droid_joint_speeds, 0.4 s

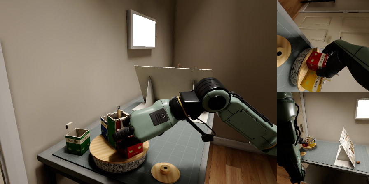R joints -59 15 111 -18 -66 -51, 490 490 110, 81 -5 -58, 5 100 -1, 53, tips 19 19 149, 31 91 150, 8 91 150, -14 52 68. Torso joints 581. Base. Camera 123 780 375, 73 -64 -26, -66 -75 0

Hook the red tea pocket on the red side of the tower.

[0.39, -0.14, 0.20, 1.03, 0.03, -0.94, 0.67, 0.000, 0.000, 0.000, 0.000, 0.000, 0.000, 0.000, 0.000, 0.000, 0.000, 0.000, 0.000, 0.000, 0.000, 0.000, 0.000]
